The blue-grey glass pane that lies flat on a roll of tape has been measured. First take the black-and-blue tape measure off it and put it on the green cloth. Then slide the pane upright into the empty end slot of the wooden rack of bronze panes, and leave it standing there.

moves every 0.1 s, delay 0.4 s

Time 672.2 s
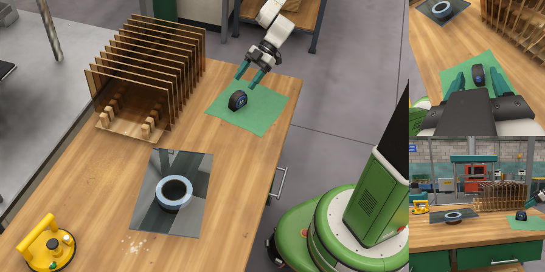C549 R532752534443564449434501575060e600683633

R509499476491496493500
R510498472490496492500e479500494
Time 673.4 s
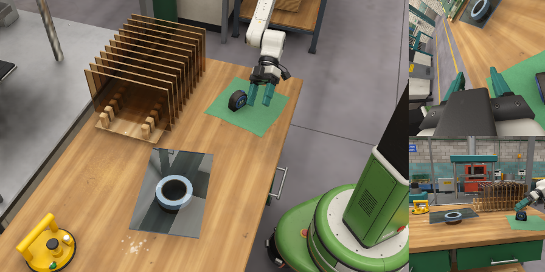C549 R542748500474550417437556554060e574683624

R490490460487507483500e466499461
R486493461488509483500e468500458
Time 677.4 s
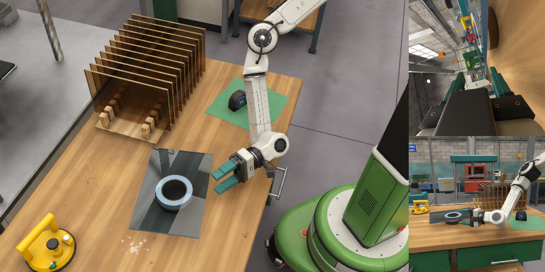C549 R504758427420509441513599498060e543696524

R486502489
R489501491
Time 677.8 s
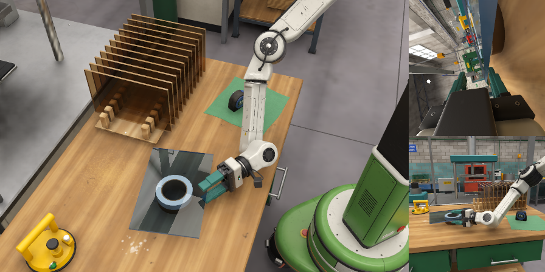C549 R494760420420509441512599498052e549702520

R500499500500500500497
R500499500500500500460
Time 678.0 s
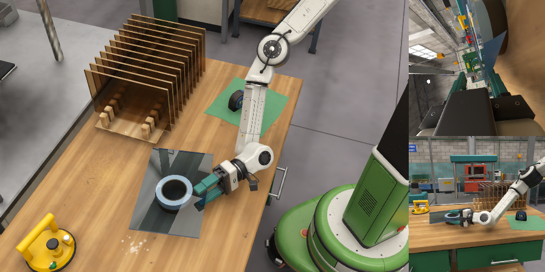C549 R491760418420509441512599498052e552703517

R500500500500500500460
R500499500500500500460
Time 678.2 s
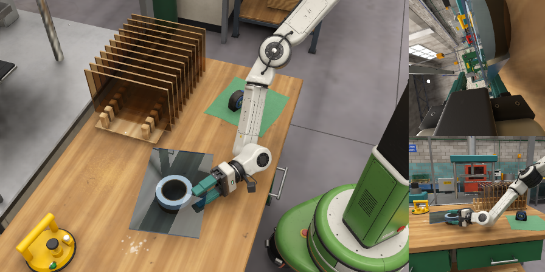C549 R490760417420509441513599498052e553703514

hold
hold
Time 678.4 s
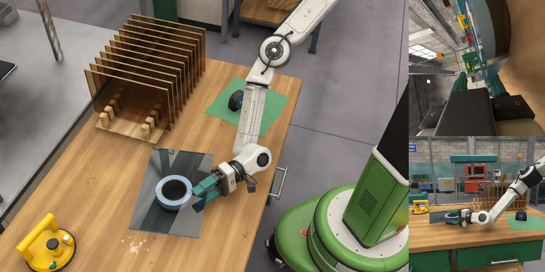C549 R490760417420509441513599498045e553703514

hold
hold
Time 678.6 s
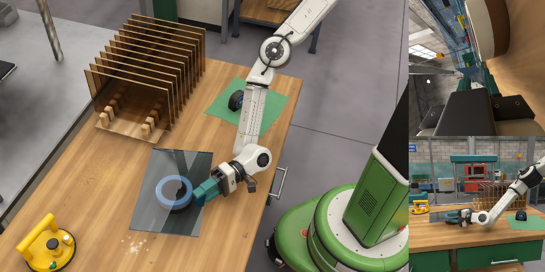C549 R490761417420509441513599498027e553703514

hold
hold
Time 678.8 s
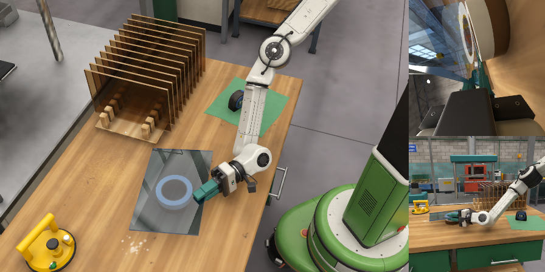C549 R490760417420509441513599498011e553703514

hold
hold
R500493500
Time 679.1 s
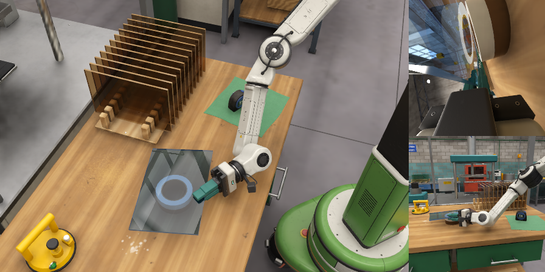C549 R490760417420509441513599498010e553703514

R500487500
R500478500
R499472501501501502500
R498466504500504499500
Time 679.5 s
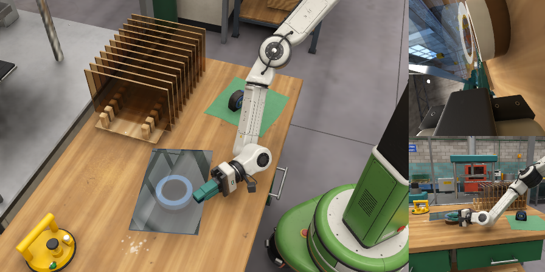C549 R490760417420509441513599498010e553703514

R498464506499508497500
R495465508498511495500
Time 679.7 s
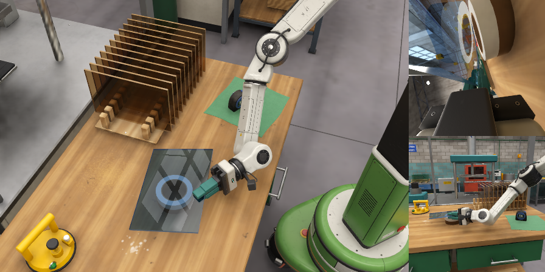C549 R490758417420511441515599497011e551702516

R493469510498512493500
R491473512497513492500
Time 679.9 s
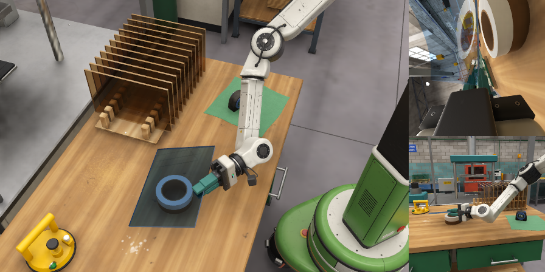C549 R490752418419512442517599498011e547699520

R489476514496513493500
R488479515496513493500
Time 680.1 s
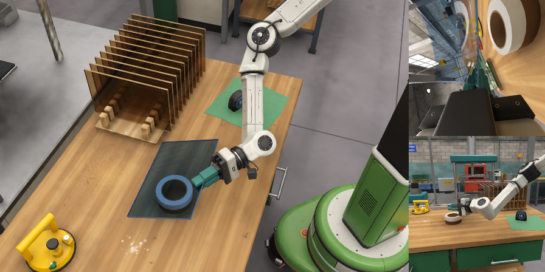C549 R489744419416516448522597495011e544697523

R486481517496514493500
R485483518495514493500
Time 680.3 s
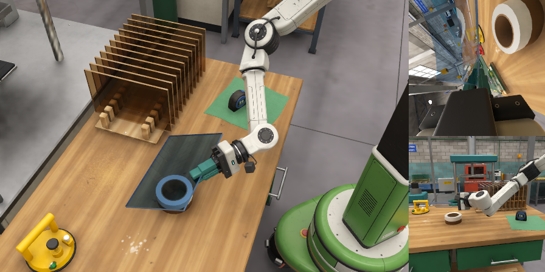C549 R488738422413522457529595490011e543696525

R484485519495513493500
R483486520495513493500
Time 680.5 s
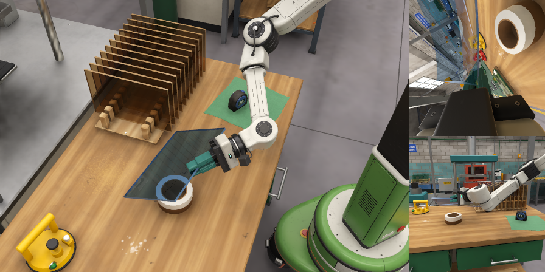C549 R485734425410527465535592483011e542696526

R482486521494514493500
R482486521493514493500
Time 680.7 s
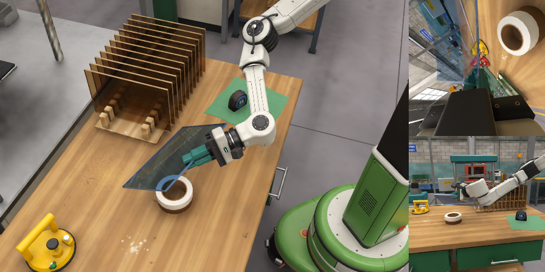C549 R482731429409533474539589475011e542695526

R481487522493513494500
R480488522494513495500
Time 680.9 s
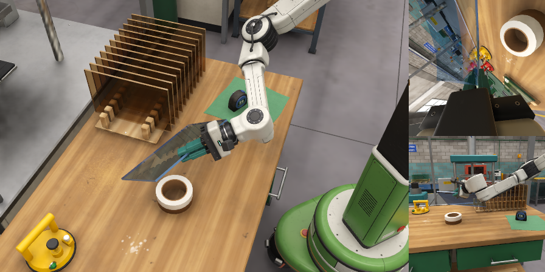C549 R479728433409538481542584467011e541695527

R479488523493514495500
R478488523492514494500
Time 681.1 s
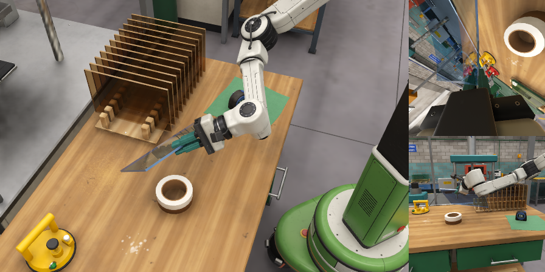C549 R475726438411543489544579457011e541694527

R478489523492514495500
R477489524493514496500
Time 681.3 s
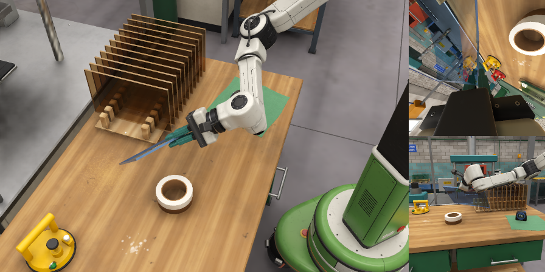C549 R470723443412548495543574448011e540694528

R477489524492513496500
R477489524491513496500
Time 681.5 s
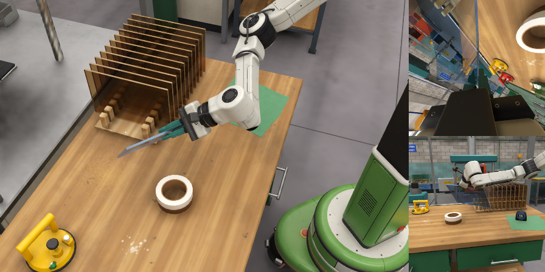C549 R466721448415552501540568438011e539693528

R477490524491514497500
R476490524491514497500
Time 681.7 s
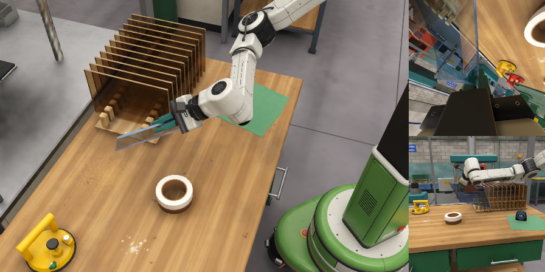C549 R461720453417556506536561430011e539692528

R476490524491514497500
R476490524491514498500
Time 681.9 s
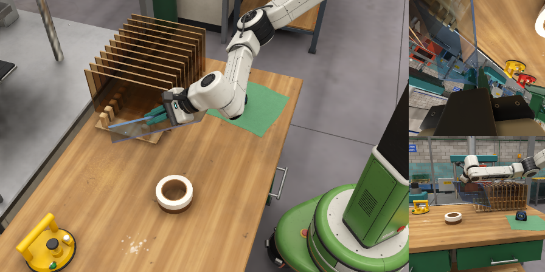C549 R455718458420559510530554422011e538690529

R477491524490514499500
R476491525489513499500
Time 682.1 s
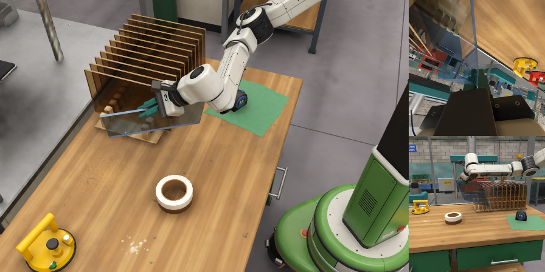C549 R450716464423562514523547415011e537689529

R476491526490513500500
R476491525490514500500
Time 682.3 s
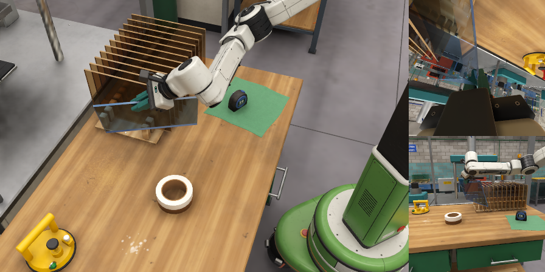C549 R445714469426565517514540409011e536687529

R478493524490514500500
R479492524489513501500
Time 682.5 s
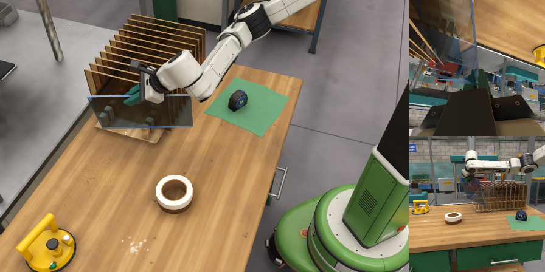C549 R439713474428567519504532405010e535685529

R481495524490513502500
R484496523491512502500
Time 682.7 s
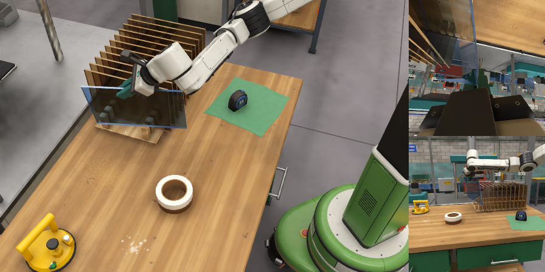C549 R434712480430568521494524403010e534683529

R488496521493509501500
R493497521495506501500
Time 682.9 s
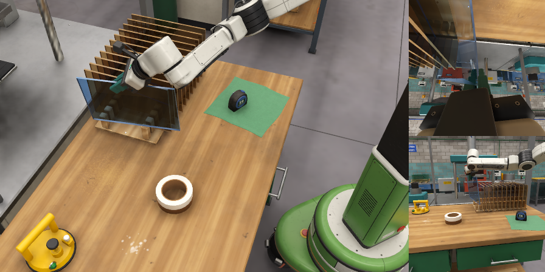C549 R429711485431569522484515402010e533680528

R496499520
R499501516499501500500
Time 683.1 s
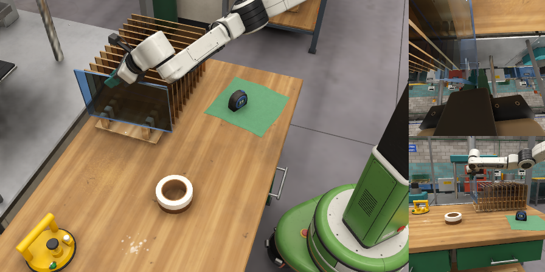C549 R424711491432570524474507404010e532678528

R501500512499501499500
R503499505
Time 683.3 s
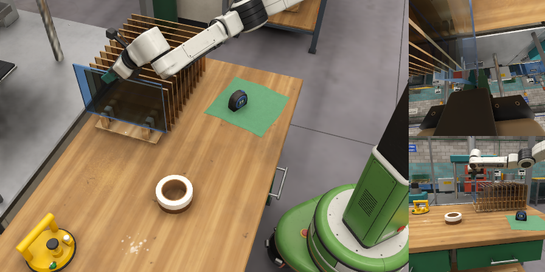C549 R422710495433570524468502405010e531677528

hold
R501497499499500500500
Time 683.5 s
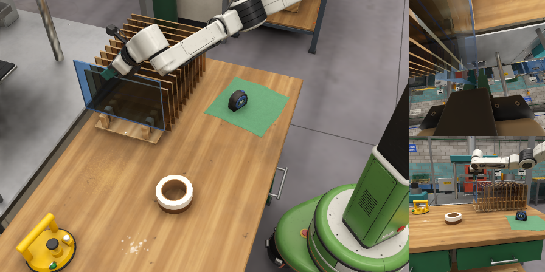C549 R421711500433570524467501406010e531678531

hold
R501498500
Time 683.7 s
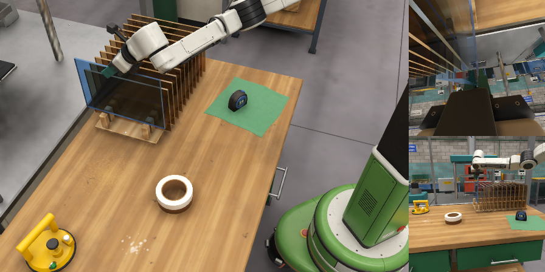C549 R421711502433570525466501406010e531679534

R501499500501499499500
R501500500502498500500
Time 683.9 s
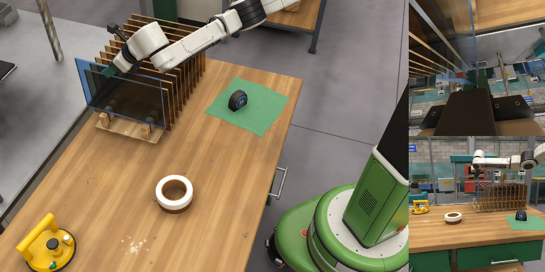C549 R422711502433570524466501406010e531679534

R501500500502497500500
R501500501503497500500
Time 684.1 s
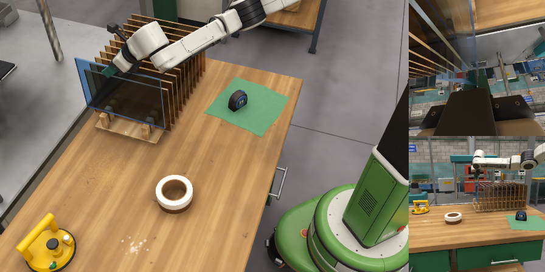C549 R422711502433570524466500406010e531679534

R501500501503498500500
R501501500
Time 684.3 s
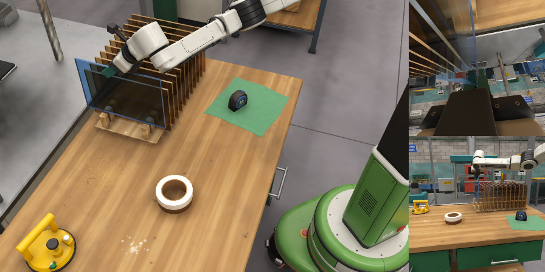C549 R422712502433570524467501406010e531679534

R501504500500499499500
R501507499
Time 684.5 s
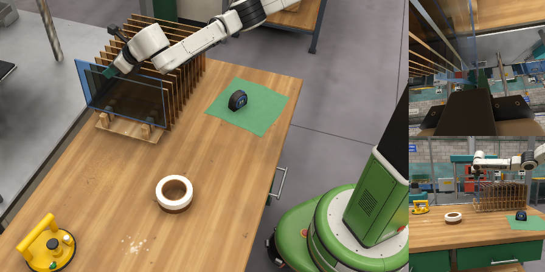C549 R422712502432570524469503405010e531680535

R502510500500500500500
R502512499
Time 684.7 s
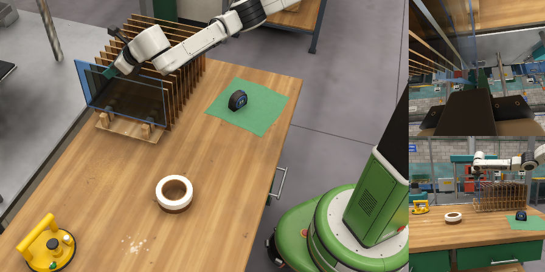C549 R422713502432569525470505405010e531681535

R502514499
R501515499
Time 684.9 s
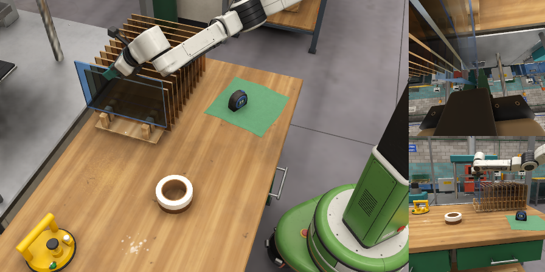C549 R422715502432569524471505404010e531681535

R501516500
R502515500
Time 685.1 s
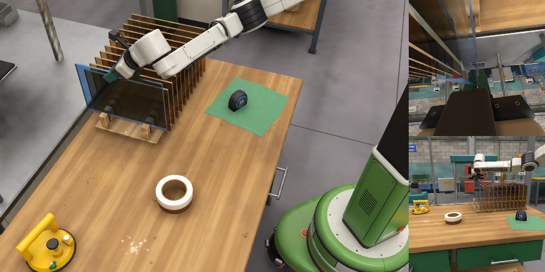C549 R422717502431568524471505404010e532682535

R502512500
R501509499
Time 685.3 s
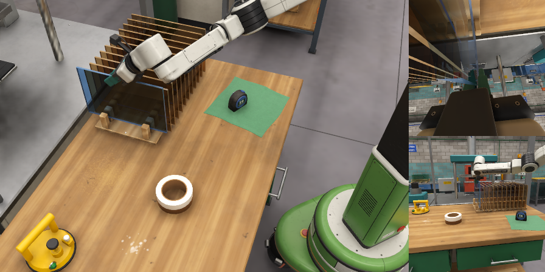C549 R422721502431569524471505404010e533683535

R501506500
R501503499
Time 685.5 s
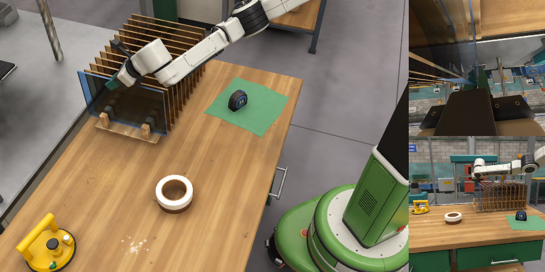C549 R422725502431568525471505404010e533684534

R501501500500500499500
R501500500
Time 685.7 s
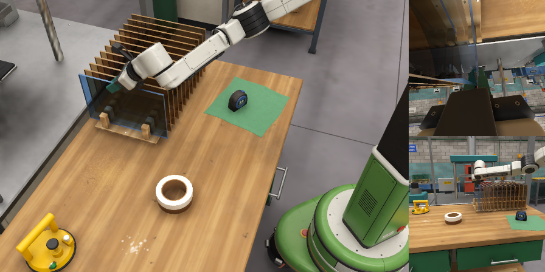C549 R422728502431568525471505404010e534685533

hold
hold
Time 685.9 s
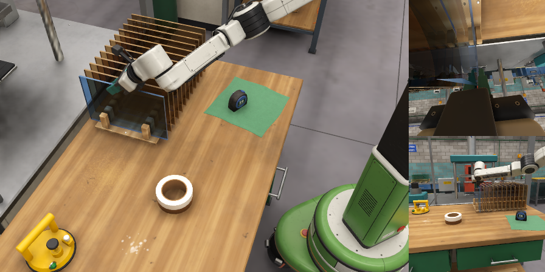C549 R422729502431568525471505404010e534685532

R501498500
hold
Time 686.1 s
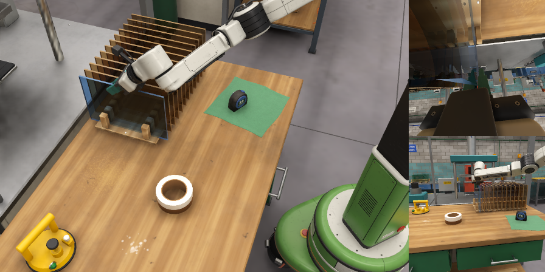C549 R422730502431568525471505404010e534685532

hold
R501498499500500499500
R501498500
hold
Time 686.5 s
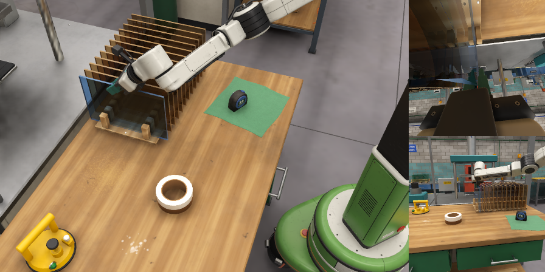C549 R422729502431568525471505404010e534686532

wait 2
R500499500500500500511
hold
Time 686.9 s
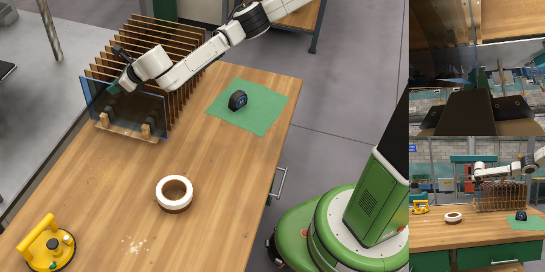C549 R422729502431568525471505404010e534686532

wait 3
R501501500
R502500500
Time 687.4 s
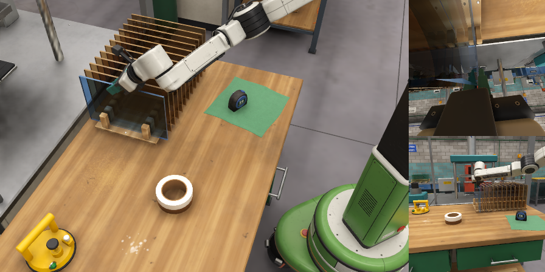C549 R422729502431568525471505404010e534686532

R505496498
R509490497500500499500
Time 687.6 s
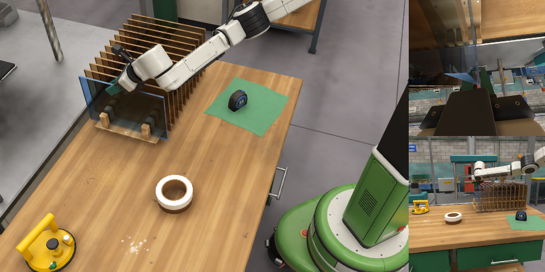C549 R422729502431568525471505404021e534685532

R514483495
R517476495
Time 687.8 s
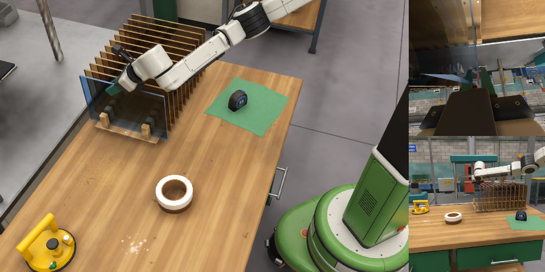C549 R422729502431568525471505404021e534685532

R520472493
R521471493
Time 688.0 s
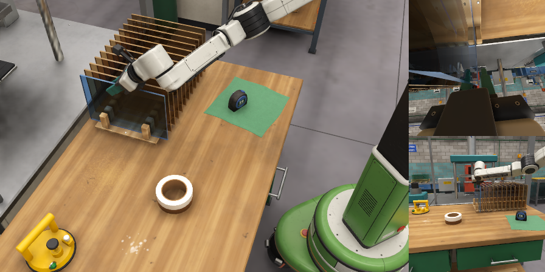C549 R423729502431568525471505404021e534686533

R520473493
R517476495
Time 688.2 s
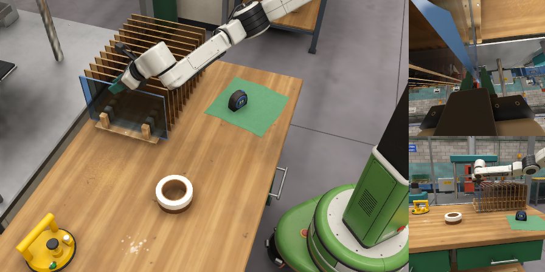C549 R425725501432569524471505404021e534687536

R513482496
R509488497
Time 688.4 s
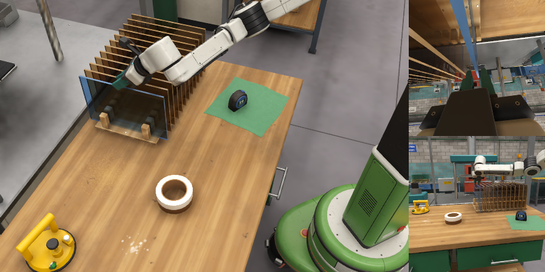C549 R430719500432569524471505404021e535689539

R505494498
hold
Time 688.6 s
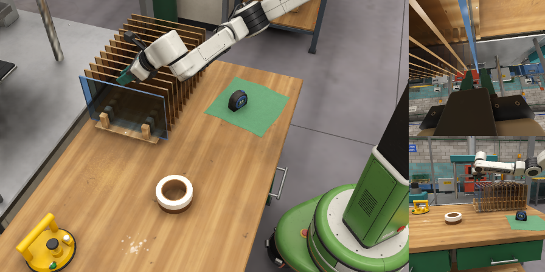C549 R434713498432569524471505404021e535689540

R500499500
hold
